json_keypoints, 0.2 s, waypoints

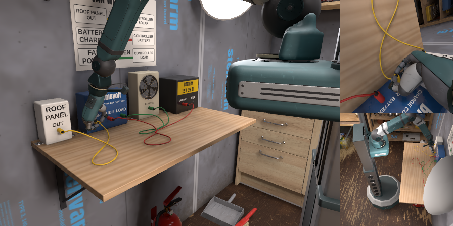R 655 -11 39, 29 -59 -75, 22 81 -55, 2, tips 18 32 107, 19 56 108, 6 43 74. Base. Camera 32 614 322, 44 -85 -27, -89 -46 1
{"arm": {"points": [620.0, 59.7, 129.1, 652.7, -20.2, 45.0, 657.6, -2.3, 32.8], "thumb": [17.5, 32.4, 107.2], "index": [18.7, 55.7, 107.8], "middle": [6.5, 43.3, 73.8]}, "base": [0.0, 0.0, 0.000]}

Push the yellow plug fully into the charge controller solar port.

{"arm": {"points": [620.2, 60.0, 128.9, 652.9, -19.9, 45.0, 657.6, -2.6, 33.0], "thumb": [17.5, 33.3, 105.2], "index": [18.7, 54.7, 106.8], "middle": [6.4, 43.4, 73.5]}, "base": [0.1, 0.0, 0.000]}
